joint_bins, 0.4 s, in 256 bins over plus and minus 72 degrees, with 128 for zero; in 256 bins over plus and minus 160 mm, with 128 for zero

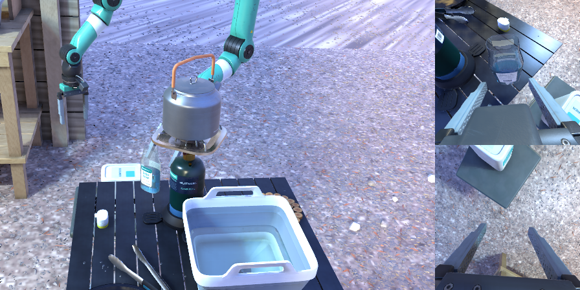R joints 9 44 3 2 -46 91, 383 -252 52, 2 2 -100, 98 -19 2, 80. L joints -2 -3 75 -14 -32 20, 393 213 88, 66 10 -75, 14 -99 0, 80. Torso joints 381. Base. Camera 1346 1173 902, -69 -54 -48, -65 76 8

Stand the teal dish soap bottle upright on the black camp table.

128 128 128 128 128 128 255 124 113 153 127 117 131 255 128 128 128 128
